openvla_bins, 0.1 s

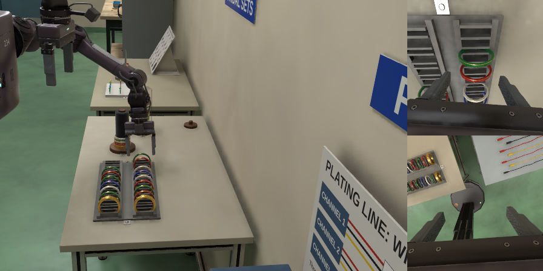R -340 -147 1103, -5 92 39, -6 38 -92, 110. L -243 66 1810, 4 100 9, 100 -4 6, 86. Base. Camera 858, 5 -92 -39

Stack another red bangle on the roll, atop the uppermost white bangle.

128 128 128 128 128 128 255 128 135 130 123 124 129 199 128 128 128
